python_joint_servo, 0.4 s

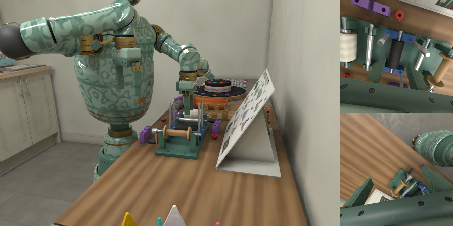R joints 99 76 -77 128 -125 126 -56, 363 -330 260, 0 0 -100, -90 43 0, 110. L joints 68 0 -68 90 112 -139 -32, 426 -54 125, 0 0 -100, 27 -96 0, 47. Torso joints 321. Base. Camera 883 -932 424, -50 81 -30, 85 52 -3
right.servo_j([1.722, 1.330, -1.336, 2.241, -2.190, 2.202, -0.973])
right.gripper.move(0.110)
left.servo_j([1.187, -0.001, -1.188, 1.563, 1.948, -2.430, -0.567])
left.gripper.move(0.047)
torso.move(0.321)
base.move(0.000, 0.000, 0.000)

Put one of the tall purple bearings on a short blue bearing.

right.servo_j([1.724, 1.331, -1.335, 2.242, -2.190, 2.204, -0.975])
left.servo_j([1.438, -0.064, -1.311, 1.701, 2.205, -2.427, -0.259])
